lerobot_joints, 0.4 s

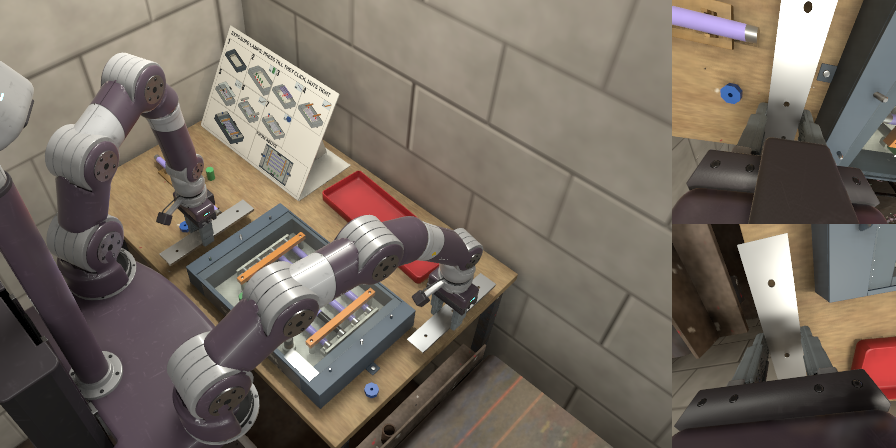R joints 9 57 18 57 0 48 -10, 577 -266 48, 0 0 -100, -2 100 0, 43. L joints 20 21 39 112 -2 8 -17, 330 287 47, 0 0 -100, 1 -100 0, 43. Torso joints 769. Base. Camera -128 -682 1241, 45 48 -75, 73 -68 -1
{"right_j1.pos": 8.6, "right_j2.pos": 57.5, "right_j3.pos": 17.7, "right_j4.pos": 57.1, "right_j5.pos": 0.2, "right_j6.pos": 47.7, "right_j7.pos": -9.7, "right_grip.pos": 46, "left_j1.pos": 20.1, "left_j2.pos": 20.8, "left_j3.pos": 39.1, "left_j4.pos": 111.8, "left_j5.pos": -1.8, "left_j6.pos": 8.3, "left_j7.pos": -17.5, "left_grip.pos": 46, "t1.pos": 769.2, "forward.pos": 0.0, "left.pos": 0.0, "turn_left.pos": 0.0}

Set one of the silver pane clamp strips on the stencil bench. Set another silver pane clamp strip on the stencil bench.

{"right_j1.pos": 8.5, "right_j2.pos": 58.8, "right_j3.pos": 18.1, "right_j4.pos": 56.4, "right_j5.pos": 0.2, "right_j6.pos": 46.1, "right_j7.pos": -9.6, "right_grip.pos": 35, "left_j1.pos": 20.1, "left_j2.pos": 22.9, "left_j3.pos": 40.0, "left_j4.pos": 110.3, "left_j5.pos": -2.0, "left_j6.pos": 6.7, "left_j7.pos": -17.3, "left_grip.pos": 35, "t1.pos": 769.2, "forward.pos": 0.0, "left.pos": 0.0, "turn_left.pos": 0.0}
